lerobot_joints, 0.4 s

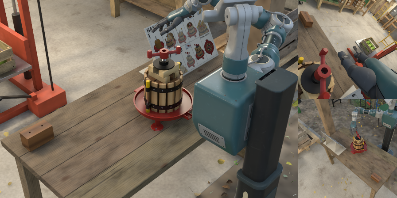R joints 89 72 -66 110 91 -76 11, 512 -252 365, -1 0 -100, 89 47 0, 36, tips 68 90 84, 26 139 102, 5 143 112, -17 118 117, -33 89 105. Torso joints 652. Base. Camera -572 988 1258, 57 -57 -59, -71 -71 0
{"j1.pos": 89.1, "j2.pos": 71.6, "j3.pos": -65.6, "j4.pos": 109.5, "j5.pos": 90.9, "j6.pos": -76.1, "j7.pos": 11.2, "grip.pos": 37, "thumb_x.pos": 68.4, "thumb_y.pos": 90.1, "thumb_z.pos": 83.8, "index_x.pos": 26.5, "index_y.pos": 138.8, "index_z.pos": 101.8, "middle_x.pos": 4.8, "middle_y.pos": 143.3, "middle_z.pos": 111.8, "ring_x.pos": -16.9, "ring_y.pos": 118.3, "ring_z.pos": 117.0, "little_x.pos": -33.0, "little_y.pos": 89.1, "little_z.pos": 104.5, "t1.pos": 651.8, "forward.pos": 0.0, "left.pos": 0.0, "turn_left.pos": 0.0}

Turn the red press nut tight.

{"j1.pos": 89.1, "j2.pos": 71.6, "j3.pos": -65.6, "j4.pos": 109.6, "j5.pos": 90.9, "j6.pos": -76.1, "j7.pos": 11.2, "grip.pos": 5, "thumb_x.pos": 54.7, "thumb_y.pos": 83.2, "thumb_z.pos": 86.1, "index_x.pos": 17.6, "index_y.pos": 91.4, "index_z.pos": 125.8, "middle_x.pos": 3.8, "middle_y.pos": 95.2, "middle_z.pos": 120.1, "ring_x.pos": -15.3, "ring_y.pos": 101.1, "ring_z.pos": 116.4, "little_x.pos": -37.7, "little_y.pos": 102.4, "little_z.pos": 98.5, "t1.pos": 651.8, "forward.pos": 0.1, "left.pos": -0.2, "turn_left.pos": 0.0}
